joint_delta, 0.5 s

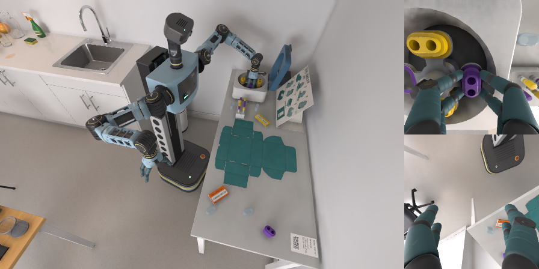R joints 99 128 -81 133 -83 106 115, 218 -470 272, 0 0 -100, 34 94 0, 112, tips 19 -66 131, 19 66 131, -19 66 131, -19 -66 131. L joints 31 101 -55 100 -85 66 -74, 346 534 114, -1 1 -100, 25 -97 -1, 24, tips 18 20 130, 19 -21 130, -19 -20 131, -19 20 131. Torso joints 715. Base. Camera 621 -747 1094, -30 54 -79, 88 48 -1

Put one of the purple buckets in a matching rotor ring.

Rt500500500i500500500m500500500r500500500 L497498497498497494500505t500504500i500497500m500497500r500504500
